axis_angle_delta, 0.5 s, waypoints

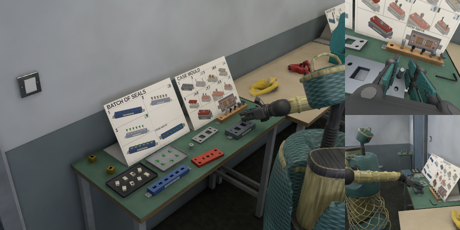R 715 137 65, 59 61 -53, 71 -70 0, 23. Base. Camera -988 534 1058, 86 0 -50, 0 -100 0

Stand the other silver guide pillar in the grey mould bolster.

position: 1.0 1.3 3.9; rotation: 0.40 -0.91 -0.13 0.1
base: 0.0 0.0 0.0
